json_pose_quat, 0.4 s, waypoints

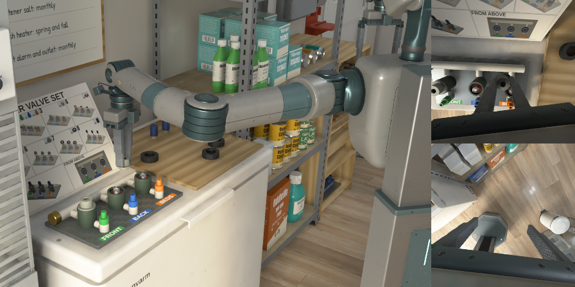R 503 -140 1161, 0 0 -100, 0 -100 0, 128. L 179 798 966, 0 0 -100, 82 -58 0, 32. Base. Camera -1382 915 1691, 89 -22 -40, -23 -97 4
{"right": {"position": [0.503, -0.140, 1.161], "rotation": [0.001, 1.000, 0.000, -0.001], "gripper": 0.128}, "left": {"position": [0.179, 0.798, 0.966], "rotation": [0.002, 0.888, 0.461, 0.001], "gripper": 0.032}, "base": [0.000, 0.000, 0.000]}

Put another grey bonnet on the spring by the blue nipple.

{"right": {"position": [0.503, -0.140, 1.162]}, "left": {"position": [0.094, 0.825, 0.967], "rotation": [0.000, 0.887, 0.461, 0.000], "gripper": 0.028}}
